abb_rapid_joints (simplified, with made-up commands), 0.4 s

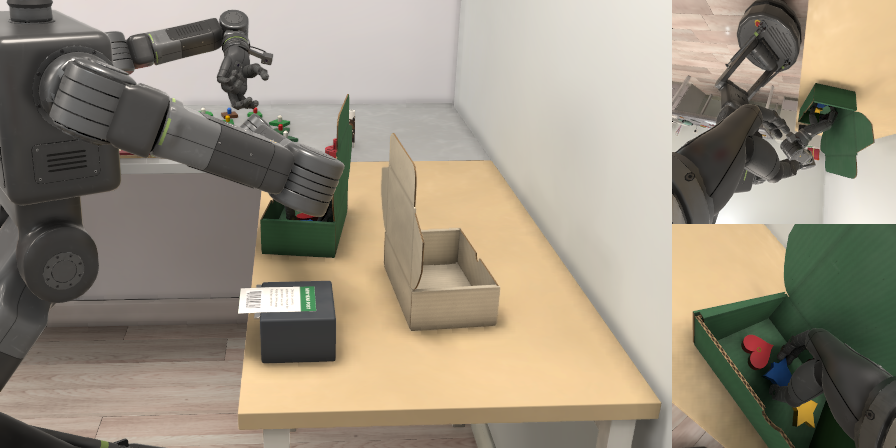R joints 65 19 -88 99 25 -92 97, 482 -30 819, 3 -1 -100, 96 -28 3, 40, tips 14 17 124, 24 72 126, 6 72 125, -10 43 56, -22 42 51. L joints 71 45 -54 58 127 -108 129, 510 230 1034, 0 -100 0, 56 0 83, 45, tips 15 -17 124, 24 -77 125, 6 -77 125, -10 -40 67, -22 -39 60. Torso joints 296. Base. Camera -282 -1276 1455, 51 76 -40, 83 -55 1
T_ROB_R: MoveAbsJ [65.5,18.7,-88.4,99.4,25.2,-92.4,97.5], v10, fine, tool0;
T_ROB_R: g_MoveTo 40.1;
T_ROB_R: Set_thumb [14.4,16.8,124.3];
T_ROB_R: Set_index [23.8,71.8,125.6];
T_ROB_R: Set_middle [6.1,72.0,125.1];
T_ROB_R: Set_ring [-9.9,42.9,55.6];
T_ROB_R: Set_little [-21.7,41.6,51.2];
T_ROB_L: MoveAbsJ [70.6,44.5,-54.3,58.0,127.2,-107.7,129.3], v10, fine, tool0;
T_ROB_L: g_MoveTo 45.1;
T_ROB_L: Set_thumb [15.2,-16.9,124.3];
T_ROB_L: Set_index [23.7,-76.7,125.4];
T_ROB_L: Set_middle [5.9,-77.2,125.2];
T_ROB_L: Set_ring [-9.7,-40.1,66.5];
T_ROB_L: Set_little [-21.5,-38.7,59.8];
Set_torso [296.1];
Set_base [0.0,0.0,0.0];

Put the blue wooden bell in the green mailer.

T_ROB_R: MoveAbsJ [65.5,18.7,-88.5,99.4,25.1,-92.4,97.5], v10, fine, tool0;
T_ROB_R: g_MoveTo 46.0;
T_ROB_R: Set_thumb [14.3,13.4,124.4];
T_ROB_R: Set_index [23.1,74.3,125.9];
T_ROB_R: Set_middle [5.8,75.2,125.5];
T_ROB_R: Set_ring [-10.0,43.1,55.1];
T_ROB_R: Set_little [-21.0,40.8,51.9];
T_ROB_L: g_MoveTo 45.3;
T_ROB_L: Set_thumb [15.3,-16.8,124.3];
T_ROB_L: Set_index [23.6,-77.3,125.1];
T_ROB_L: Set_middle [5.8,-77.3,125.2];
T_ROB_L: Set_ring [-9.8,-39.5,66.0];
T_ROB_L: Set_little [-21.3,-38.6,59.7];
Set_base [0.1,-0.1,0.0];
